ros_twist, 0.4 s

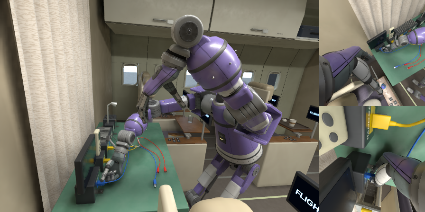R 724 -15 49, 73 68 -9, -9 -4 -100, 0, tips 10 40 122, 15 60 126, 7 45 63, -10 43 56. L 566 191 416, -38 -2 -93, -85 40 34, 96, tips 15 12 123, 21 -106 124, 4 -106 125, -13 -107 122. Base. Camera 803 594 569, -46 -84 -29, -88 46 6

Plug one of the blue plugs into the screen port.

right_twist: {linear: {x: -0.028, y: 0.014, z: -0.010}, angular: {x: 0.00, y: 0.00, z: 0.00}}
right_gripper: {position: 0.000}
right_thumb: {thumb_x: 0.000, thumb_y: 0.000, thumb_z: 0.000}
right_index: {index_x: 0.000, index_y: 0.000, index_z: 0.000}
right_middle: {middle_x: 0.000, middle_y: 0.000, middle_z: 0.000}
right_ring: {ring_x: 0.000, ring_y: 0.000, ring_z: 0.000}
left_twist: {linear: {x: 0.000, y: 0.000, z: 0.000}, angular: {x: 0.00, y: 0.00, z: 0.00}}
left_gripper: {position: 0.096}
left_thumb: {thumb_x: 0.000, thumb_y: 0.000, thumb_z: 0.000}
left_index: {index_x: 0.000, index_y: 0.000, index_z: 0.000}
left_middle: {middle_x: 0.000, middle_y: 0.000, middle_z: 0.000}
left_ring: {ring_x: 0.000, ring_y: 0.000, ring_z: 0.000}
cmd_vel: {linear: {x: 0.001, y: 0.000}, angular: {z: -0.001}}
